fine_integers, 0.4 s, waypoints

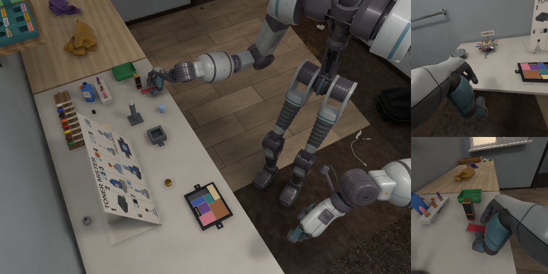R 407 -668 15, 52 -31 -79, -53 -85 -2, 16, tips 25 33 133, 25 84 136, 9 54 93. L 629 238 125, 4 -33 -94, -100 -4 -2, 26, tips 24 -26 133, 25 -90 135, 9 -54 93. Base. Camera 1131 241 1166, -47 -36 -81, -62 78 1
40665,-66808,1517,27178,-7903,9287,1598,2459,3266,13298,2542,8373,13551,884,5436,9271,62882,23850,12474,20910,-20100,3784,2613,2431,-2563,13318,2473,-9031,13473,877,-5400,9298,0,0,0

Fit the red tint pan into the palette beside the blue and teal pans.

41037,-67278,517,27158,-7887,9322,845,2459,3766,13298,2642,7873,13551,887,5437,9203,62788,23866,12551,20898,-20065,3747,2642,2436,-2572,13310,2462,-9036,13466,879,-5396,9263,24,-9,-4
